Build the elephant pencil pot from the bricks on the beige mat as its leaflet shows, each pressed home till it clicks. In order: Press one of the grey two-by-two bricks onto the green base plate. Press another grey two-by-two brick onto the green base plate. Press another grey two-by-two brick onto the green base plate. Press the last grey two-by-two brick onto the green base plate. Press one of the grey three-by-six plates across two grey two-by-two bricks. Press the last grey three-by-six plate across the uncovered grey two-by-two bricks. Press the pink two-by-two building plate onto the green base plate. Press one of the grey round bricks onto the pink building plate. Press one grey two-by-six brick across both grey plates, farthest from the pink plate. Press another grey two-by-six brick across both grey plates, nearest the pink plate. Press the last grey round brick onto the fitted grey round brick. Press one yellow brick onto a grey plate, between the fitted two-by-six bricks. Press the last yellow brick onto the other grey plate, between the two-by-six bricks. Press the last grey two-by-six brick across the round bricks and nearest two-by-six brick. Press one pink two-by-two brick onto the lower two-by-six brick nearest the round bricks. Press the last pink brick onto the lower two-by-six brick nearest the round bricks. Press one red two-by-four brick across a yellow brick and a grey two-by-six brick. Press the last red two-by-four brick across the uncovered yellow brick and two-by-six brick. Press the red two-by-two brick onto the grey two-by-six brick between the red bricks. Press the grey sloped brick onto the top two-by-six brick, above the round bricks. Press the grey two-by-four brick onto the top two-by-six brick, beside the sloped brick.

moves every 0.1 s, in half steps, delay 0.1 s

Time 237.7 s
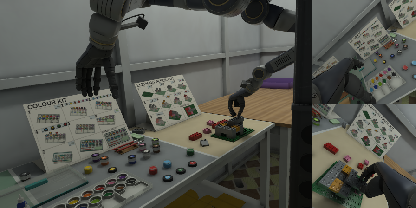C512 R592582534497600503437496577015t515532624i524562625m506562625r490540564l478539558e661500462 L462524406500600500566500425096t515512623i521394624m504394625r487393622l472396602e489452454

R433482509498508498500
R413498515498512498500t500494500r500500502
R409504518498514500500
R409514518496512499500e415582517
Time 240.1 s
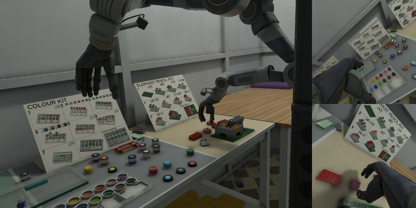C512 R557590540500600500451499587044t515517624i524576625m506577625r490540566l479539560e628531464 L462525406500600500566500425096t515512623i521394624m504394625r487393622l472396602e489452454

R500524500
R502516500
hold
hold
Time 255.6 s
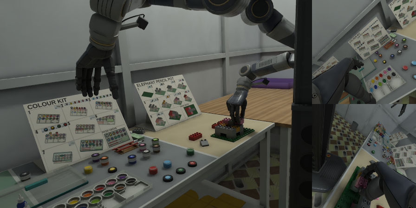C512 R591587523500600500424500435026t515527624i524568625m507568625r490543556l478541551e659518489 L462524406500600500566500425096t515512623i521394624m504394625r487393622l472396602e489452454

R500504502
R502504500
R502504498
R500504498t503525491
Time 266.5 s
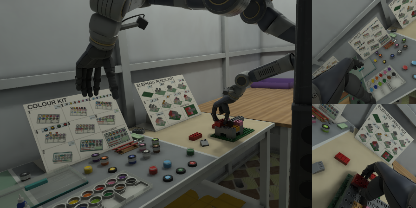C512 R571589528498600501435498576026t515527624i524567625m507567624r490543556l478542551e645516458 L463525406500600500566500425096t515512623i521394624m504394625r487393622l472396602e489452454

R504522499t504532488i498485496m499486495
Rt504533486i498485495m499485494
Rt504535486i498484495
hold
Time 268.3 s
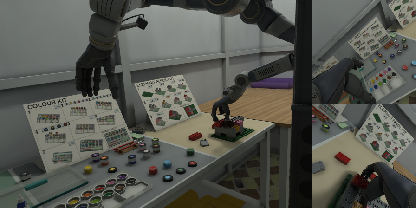C512 R572589528499600500435499576029t515525624i523569625m506569625r490543556l478542551e645516458 L462525406500600500566500425096t515512623i521394624m504394625r487393622l472396602e489452454

Rt500496500i500503500m500503500
Rt500495500i500504500m500504500r500499502l500499504
Rr500498506l500499503
R500496500502500500500i500501500m500501500r500499504l501498506
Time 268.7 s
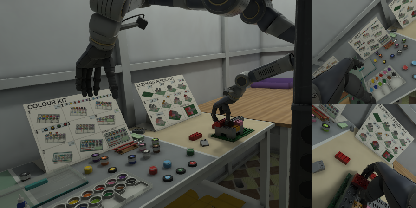C512 R572590527499600500435499576037t515521624i523573625m506573625r490542557l478541553e645516458 L462524406500600500566500425096t515512623i521394624m504394625r487393622l472396602e489452454

R500476498504500503500l500499503
R502460498505500503500r500500502l500500503
R502470498l500500502
Rr500500502
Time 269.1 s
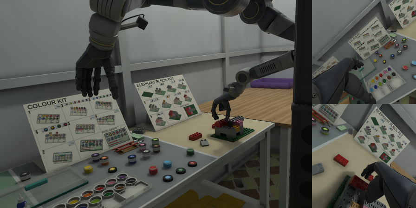C512 R572584527498600503435496576039t515520624i523574625m506574625r490541562l478540557e646513456 L462525406500600500566500425096t515512623i521394624m504394625r487393622l472396602e489452454

Rr500500502
R502500500t500503500i500497500m500497500r500499503l501499502
Rt500504500i500496500m500496500r500499503
Rl501500501
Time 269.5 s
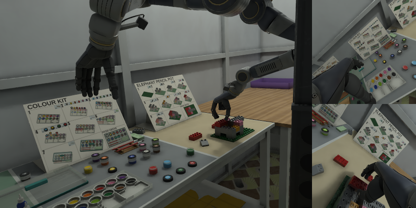C512 R572584527498600503435496576036t515521624i523572625m506572625r490540565l478539559e646513456 L462525406500600500566500425096t515512623i521394624m504394625r487393622l472396602e489452454

Rt500503500i500496500m500496500
Rt500503500i500496500m500496500
Ri500496500
Rt500503500i500496500m500496500
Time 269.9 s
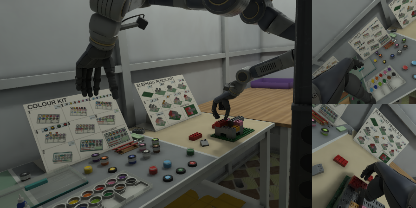C512 R572584527498600503435496576027t515525624i523567625m506567625r490540566l479539560e646513456 L462525406500600500566500425096t515512623i521394624m504394625r487393622l472396602e489452454

Rt500503500i500496500m500496500
Rt500503500i500496500
Rt500503500i500496500m500496500
Rt500503500i500496500m500496500
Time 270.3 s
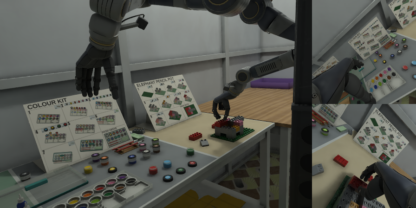C512 R572584527498600503435496576020t515528624i523562625m506563625r490540566l479539560e646513456 L462525406500600500566500425096t515512623i521394624m504394625r487393622l472396602e489452454

Rt500504500i500496500m500496500
Ri500496500m500496500
Rt500504500i500497500m500496500
Rt500504500i500498500
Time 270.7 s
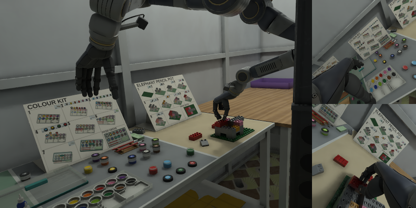C512 R572584527498600503435496576011t515532624i523557625m506558625r490540566l479539560e646513456 L462525406500600500566500425096t515512623i521394624m504394625r487393622l472396602e489452454

hold
Rt500504500
Rt500502500i500499500m500499500
Rt501508498i499495499m500496499r500500498l500500498
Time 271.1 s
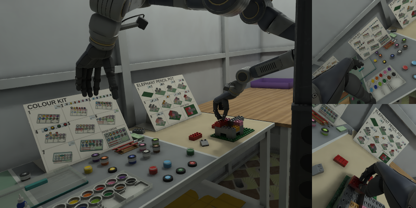C512 R572584527498600503435496576005t515536624i523556625m506556625r490540566l479539560e646513456 L462525406500600500566500425096t515512623i521394624m504394625r487393622l472396602e489452454

Rt500501500i500499500m500499500r501500500l500500499
Rt500507498i500497499m500498499r500500499l500500499
R502510498t499498501i501503501m500503501r500500501l500500501
R502522498
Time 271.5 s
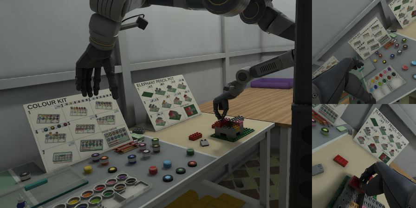C512 R572584527498600503435496576000t515541623i523553625m506554624r490540565l479539559e646513456 L462525406500600500566500425096t515512623i521394624m504394625r487393622l472396602e489452454

R502524500
R504530499t500497501
R504536499t501497501i501504501
R504540499i501505501
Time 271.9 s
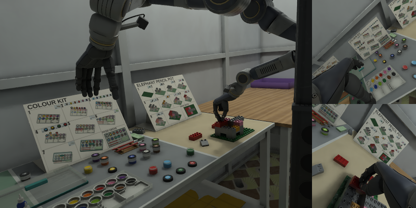C512 R571585527496600504435494576000t514540623i523553624m506555625r490540566l478539559e645514456 L463525405500600500566500425096t515512623i521394624m504394625r487393622l472396602e489452454

R506542499t502496502
Ri501506502m500502501
Rt502499501i500502501m500500501
Rt502504499i500499500m500498499r500500498l500500498
Rt502506498i500498499m500497499r500500497l501500497
hold
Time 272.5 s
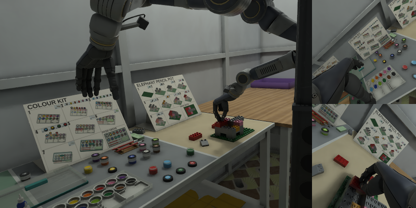C512 R571585527496600504435494576000t513540623i523553624m506554624r490540565l478539558e645514456 L463525405500600500566500425096t515512623i521394624m504394625r487393622l472396602e489452454

R506540501t502505499r500500497l501501497
R506530501t503506499r500500497
R506518501t503507498i499498500m500499499l500500498
R505510503t502504499i500500501m500501500r499500500l501500500
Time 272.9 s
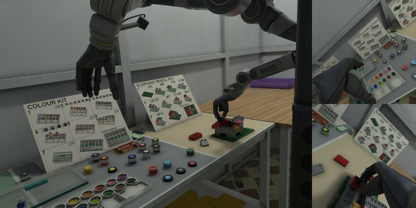C512 R571585527497600504435495576000t513541623i523553624m506553624r490540561l479540555e645514456 L463525405500600500566500425096t515512623i521394624m504394625r487393622l472396602e489452454

R504502503t502496501i500505501m500505501r500500502l501499502
R504494501t501491502i501509502m500507502l500499504
R502486498t501491502i501510502m500507502r500500502
R498464498t500486501i500514501m500512501r500500502l500500503
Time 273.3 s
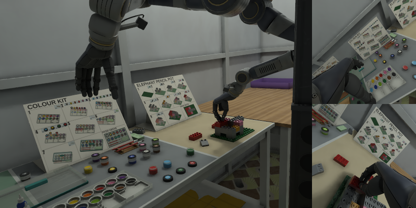C512 R571584528498600503435496576006t515537624i523558625m506558625r490540563l479539557e646514456 L462525406500600500566500425096t515512623i521394624m504394625r487393622l472396602e489452454

R489448496t500482500i500517500m500517500r500500502
R455454493t500485500r500500502
R422470492498500500500
R404486491496498497500e436570526
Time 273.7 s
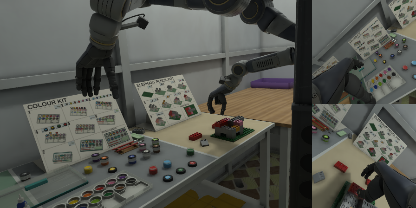C512 R564575526498600503435496576041t515519624i524575625m506575625r490540565l479539560e643514454 L463524406500600500566500425096t515512623i521394624m504394625r487393622l472396602e489452454

R402502488496498497500e439572541
R410524490e444560544
R426546493498498500500
R454564495498498500500
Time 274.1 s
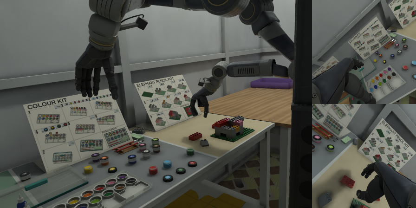C512 R544578524500600501434499575044t515517624i524576625m506576625r490540566l479539560e629529461 L462525406500600500566500425096t515512623i521394624m504394625r487393622l472396602e489452454

R480574496
R496564497
R502548498
R502526498
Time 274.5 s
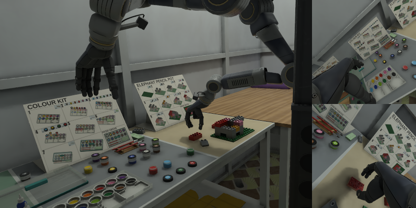C512 R539592523500600500434500575044t515517624i524576625m506576625r490540566l479539560e625533466 L462524406500600500566500425096t515512623i521394624m504394625r487393622l472396602e489452454

R502508500
hold
hold
R502516500
R502534500
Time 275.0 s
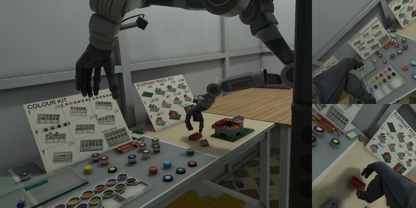C512 R539595523500600500434500575044t515517624i524576625m506576625r490540566l479539560e625533466 L462525406500600500566500425096t515512623i521394624m504394625r487393622l472396602e489452454

R502536502
R502528502t500505500i500496500m500496500
R502514500t500513500i500488500m500488500
Rm500488500
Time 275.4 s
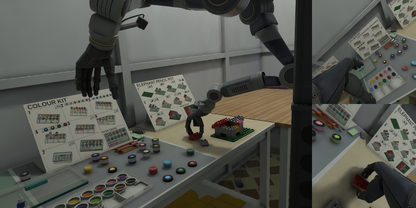C512 R539601524500600500434500575043t515518624i524576625m506576625r490540566l479539560e624534467 L462525406500600500566500425096t515512623i521394624m504394625r487393622l472396602e489452454

Rt500504499i500498499m500498499
Rt501516495i499495498m500495497r500501498l500500498
Rt503529489i498488496m499489494r500500497l500500497
Rt504535486i498483495m499483493l501500497
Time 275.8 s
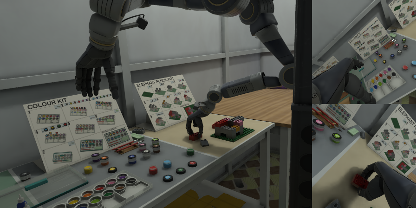C512 R539602524500600500434500575028t515526624i524569625m506569625r490540565l479539559e624534467 L462525406500600500566500425096t515512623i521394624m504394625r487393622l472396602e489452454

Ri498482494r500500497l501501497
Ri498481494m500482493r500500497
R502492500t504533486l500500498
R502480500t504534486r500500497l500500498
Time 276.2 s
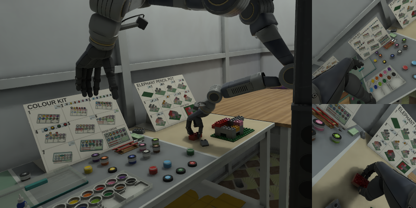C512 R539602524500600500434500575026t515528624i524568625m506568625r490540561l479540555e624534467 L462525406500600500566500425096t515512623i521394624m504394625r487393622l472396602e489452454

R502466498
R500454498498500498500t504533487i498483495m499483494r500501497l500501498
R483434493496490491500t504532487i498484495m499484494l500501498
R469418481493482484500t503531488
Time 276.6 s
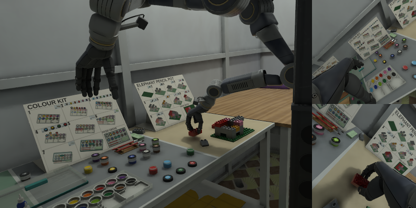C512 R539595523501600500434501575025t515528624i524568625m507568625r490540558l479540553e625533466 L462525406500600500566500425096t515512623i521394624m504394625r487393622l472396602e489452454

R471416461496488479500t503530489i498485496m498485494r499501499l500501499
R484424448504500478500t503529489l500501499
R505440444514514482500t503528489i498486496m499486494r499501499
R528454444521526488500t503528490m500486495r500502499
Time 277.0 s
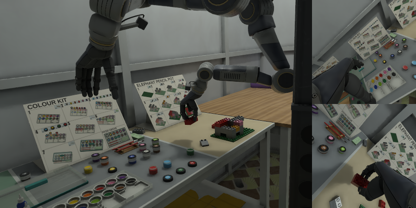C512 R534578516514599499429511570026t515527624i524568625m506568625r490541557l478541552e620539478 L462525406500600500566500425096t515512623i521394624m504394625r487393622l472396602e489452454

R548464444526530495500e520492490
R566474448524526501500e546478466
R584490458519514508500e593452456
R601506474514500513500
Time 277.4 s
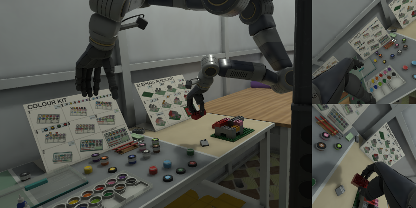C512 R545569504519597514446499584026t515527624i524568625m507568625r490543556l478542551e631534474 L462525406500600500566500425096t515512623i521394624m504394625r487393622l472396602e489452454

R609518498505490515500t503527490
R606524521495488515500
R598528542485488513500m499487495
R587532552480488510500m499486495
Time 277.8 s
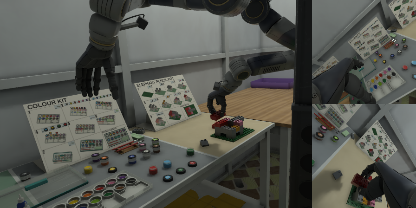C512 R567573504507599514441492580026t515527624i524568625m507568625r490543556l478542551e661512477 L463524406500600500566500425096t515512623i521394624m504394625r487393622l472396602e489452454

R573538552480488508500
R556542544482492507500
R531544527491496504500e515482536
R513542509
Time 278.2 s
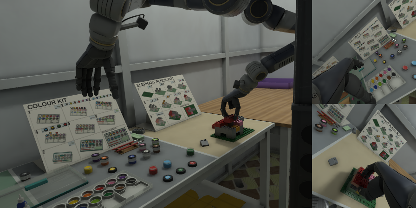C512 R580581513500600501435500576026t515527624i524568625m506568625r490543556l478542551e670500487 L462525406500600500566500425096t515512623i521394624m504394625r487393622l472396602e489452454

R502526498
hold
hold
hold
